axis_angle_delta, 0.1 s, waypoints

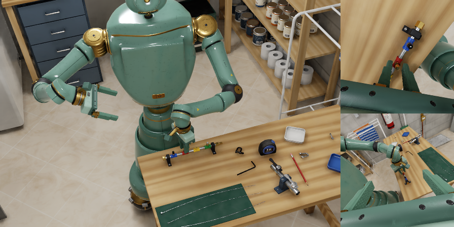R 475 -176 389, -4 86 -52, 99 -3 -13, 110. L 450 77 65, 0 1 -100, -91 -41 -1, 23. Base. Camera 1667 -34 1456, -72 4 -69, 12 99 -7

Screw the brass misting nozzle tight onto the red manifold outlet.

right position: -0.1 0.0 0.1; rotation: 0.02 -0.94 -0.34 0.3
left position: 0.0 0.0 0.0; rotation: 0.00 -0.01 1.00 52.5; gripper: 1.7
base: 0.0 -0.1 0.0
